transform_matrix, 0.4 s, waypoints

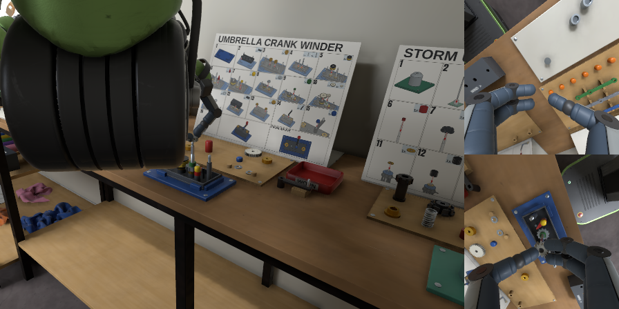R 403 -12 96, 6 -2 -100, -93 35 -6, 8, tips 0 -13 130, 12 12 131, -12 12 131. L 459 377 109, 0 0 -100, 62 79 0, 17, tips 0 18 129, 12 -17 131, -12 -17 131. Base. Camera -50 -405 302, 78 51 -37, 56 -83 5
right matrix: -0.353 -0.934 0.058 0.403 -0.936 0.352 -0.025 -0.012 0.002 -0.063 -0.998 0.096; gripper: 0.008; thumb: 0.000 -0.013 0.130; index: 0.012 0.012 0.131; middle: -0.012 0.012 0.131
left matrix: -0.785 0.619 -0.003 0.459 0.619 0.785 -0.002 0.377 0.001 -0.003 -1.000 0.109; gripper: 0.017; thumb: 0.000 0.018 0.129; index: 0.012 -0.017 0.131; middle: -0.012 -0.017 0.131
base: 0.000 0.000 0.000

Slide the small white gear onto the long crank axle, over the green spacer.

right matrix: -0.354 -0.933 0.060 0.404 -0.935 0.353 -0.025 -0.012 0.002 -0.065 -0.998 0.089; gripper: 0.000; thumb: 0.000 -0.010 0.128; index: 0.012 0.009 0.130; middle: -0.012 0.010 0.130
left matrix: -0.785 0.619 -0.003 0.460 0.619 0.785 -0.002 0.377 0.001 -0.003 -1.000 0.109; thumb: 0.000 0.017 0.130
